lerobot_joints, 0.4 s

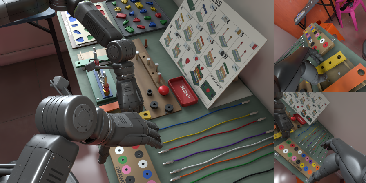R joints 126 73 -94 128 -96 74 -137, 438 -256 246, 0 0 -100, 97 25 0, 96, tips 15 -12 123, 21 106 124, 4 106 125, -13 107 122, -28 104 102. L joints 98 24 -105 89 114 -43 -42, 489 -20 33, 0 0 -100, 6 100 0, 40, tips 15 -19 125, 24 -74 125, 6 -74 125, -10 -40 66, -22 -39 59. Torso joints 176. Camera 377 -574 784, 18 64 -74, 96 -28 -1
{"right_j1.pos": 126.2, "right_j2.pos": 73.3, "right_j3.pos": -94.0, "right_j4.pos": 128.4, "right_j5.pos": -95.9, "right_j6.pos": 74.3, "right_j7.pos": -136.7, "right_grip.pos": 100, "right_thumb_x.pos": 15.0, "right_thumb_y.pos": -12.0, "right_thumb_z.pos": 123.1, "right_index_x.pos": 21.1, "right_index_y.pos": 105.6, "right_index_z.pos": 124.2, "right_middle_x.pos": 3.9, "right_middle_y.pos": 106.3, "right_middle_z.pos": 125.3, "right_ring_x.pos": -12.5, "right_ring_y.pos": 106.7, "right_ring_z.pos": 121.6, "right_little_x.pos": -28.2, "right_little_y.pos": 104.4, "right_little_z.pos": 102.2, "left_j1.pos": 98.4, "left_j2.pos": 24.2, "left_j3.pos": -105.2, "left_j4.pos": 88.6, "left_j5.pos": 113.5, "left_j6.pos": -43.2, "left_j7.pos": -42.0, "left_grip.pos": 41, "left_thumb_x.pos": 15.2, "left_thumb_y.pos": -19.4, "left_thumb_z.pos": 124.7, "left_index_x.pos": 24.1, "left_index_y.pos": -74.0, "left_index_z.pos": 125.4, "left_middle_x.pos": 6.2, "left_middle_y.pos": -73.8, "left_middle_z.pos": 125.1, "left_ring_x.pos": -9.8, "left_ring_y.pos": -40.2, "left_ring_z.pos": 65.9, "left_little_x.pos": -21.7, "left_little_y.pos": -39.3, "left_little_z.pos": 59.0, "t1.pos": 175.6}

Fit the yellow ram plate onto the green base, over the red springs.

{"right_j1.pos": 126.2, "right_j2.pos": 73.4, "right_j3.pos": -94.0, "right_j4.pos": 128.4, "right_j5.pos": -95.9, "right_j6.pos": 74.3, "right_j7.pos": -136.7, "right_grip.pos": 100, "right_thumb_x.pos": 14.9, "right_thumb_y.pos": -12.0, "right_thumb_z.pos": 123.1, "right_index_x.pos": 21.1, "right_index_y.pos": 105.6, "right_index_z.pos": 124.3, "right_middle_x.pos": 3.9, "right_middle_y.pos": 106.3, "right_middle_z.pos": 125.3, "right_ring_x.pos": -12.6, "right_ring_y.pos": 106.7, "right_ring_z.pos": 121.6, "right_little_x.pos": -28.2, "right_little_y.pos": 104.3, "right_little_z.pos": 102.2, "left_j1.pos": 97.6, "left_j2.pos": 24.1, "left_j3.pos": -105.3, "left_j4.pos": 88.4, "left_j5.pos": 113.1, "left_j6.pos": -42.6, "left_j7.pos": -42.3, "left_grip.pos": 39, "left_thumb_x.pos": 15.2, "left_thumb_y.pos": -22.4, "left_thumb_z.pos": 124.7, "left_index_x.pos": 24.1, "left_index_y.pos": -71.5, "left_index_z.pos": 125.4, "left_middle_x.pos": 6.2, "left_middle_y.pos": -71.4, "left_middle_z.pos": 125.1, "left_ring_x.pos": -9.9, "left_ring_y.pos": -40.4, "left_ring_z.pos": 65.6, "left_little_x.pos": -21.3, "left_little_y.pos": -39.3, "left_little_z.pos": 58.4, "t1.pos": 175.6}
